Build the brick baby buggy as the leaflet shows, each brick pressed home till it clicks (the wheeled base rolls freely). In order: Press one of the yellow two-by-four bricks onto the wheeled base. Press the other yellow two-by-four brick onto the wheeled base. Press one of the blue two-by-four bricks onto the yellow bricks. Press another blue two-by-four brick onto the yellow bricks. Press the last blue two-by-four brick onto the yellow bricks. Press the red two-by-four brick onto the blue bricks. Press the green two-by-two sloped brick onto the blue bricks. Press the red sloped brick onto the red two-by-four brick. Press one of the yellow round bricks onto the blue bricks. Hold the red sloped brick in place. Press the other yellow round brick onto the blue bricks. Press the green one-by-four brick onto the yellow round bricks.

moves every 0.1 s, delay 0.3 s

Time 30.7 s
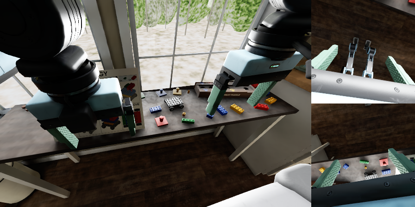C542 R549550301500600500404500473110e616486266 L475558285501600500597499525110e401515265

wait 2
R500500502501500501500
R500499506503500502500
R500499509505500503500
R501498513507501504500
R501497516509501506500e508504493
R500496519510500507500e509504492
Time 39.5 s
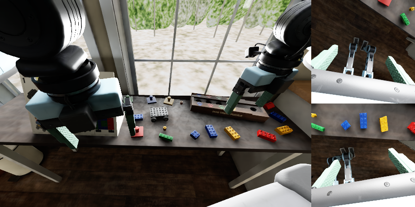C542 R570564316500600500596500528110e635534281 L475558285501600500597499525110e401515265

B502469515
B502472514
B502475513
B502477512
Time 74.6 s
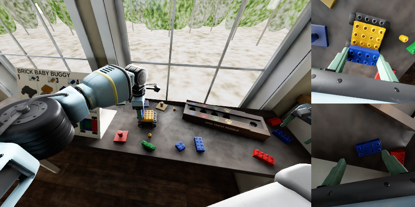C542 R654611326500600500467500594081e649548249 L483610352501600501500501400063e444549285

R493512509500498499500 L499502499500500501513
R493519509500497499500 L499501499
R495522507 L500499500500500500500
R498519503501499500500 L500499500
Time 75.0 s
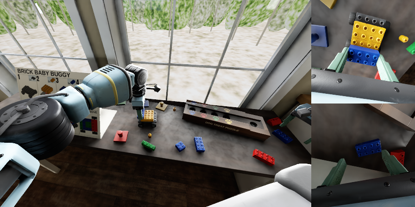C542 R654612327500600500466500594081e649548250 L483610352501600501500501400063e444548285

R499513501501499500460
R500507500500500500460
R500503500500500500460
R501501500500500500460
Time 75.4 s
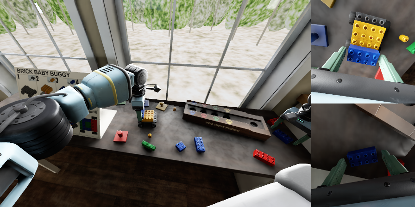C542 R651620329501600500464500593081e648548253 L483610351501600501500501400076e444548285

R501501500500500500490
R500501500500500500490
R500501500500500500490
hold
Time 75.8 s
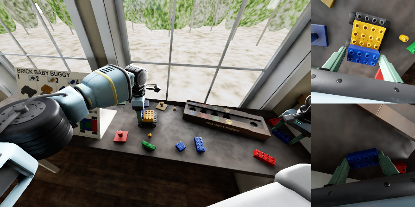C542 R651622329500600500463500593062e648548254 L483610351501600501500501400076e444548285

hold
R500489500 L500488500
R498476500 L497478498
R490465501 L485475488e470481499
R481461503500501500500 L473480478e451481495
R468464506500502500500 L463483471499500500500e442483489
